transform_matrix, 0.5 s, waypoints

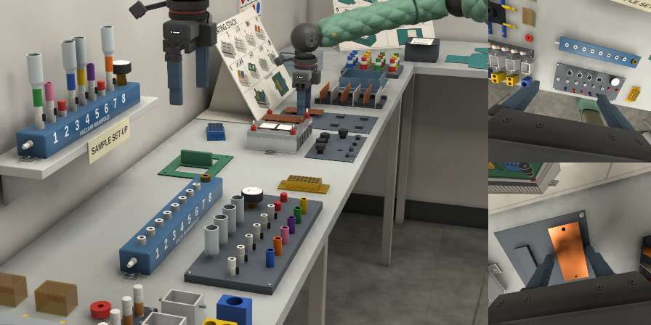R 735 -451 20, 0 0 -100, 0 -100 0, 62. L 693 555 329, 0 0 -100, 0 -100 0, 110. Base. Camera 195 1803 678, 29 -90 -34, -95 -31 0
right matrix: 1.000 0.001 -0.002 0.735 0.001 -1.000 0.003 -0.451 -0.002 -0.003 -1.000 0.020; gripper: 0.062
left matrix: 1.000 0.000 -0.001 0.693 0.000 -1.000 0.000 0.555 -0.001 0.000 -1.000 0.329; gripper: 0.110
base: 0.000 0.000 0.000

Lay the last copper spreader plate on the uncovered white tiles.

right matrix: 1.000 0.009 -0.003 0.735 0.009 -1.000 0.003 -0.450 -0.003 -0.003 -1.000 0.019; gripper: 0.040
left matrix: 1.000 0.000 0.000 0.693 0.000 -1.000 0.000 0.555 0.000 0.000 -1.000 0.329
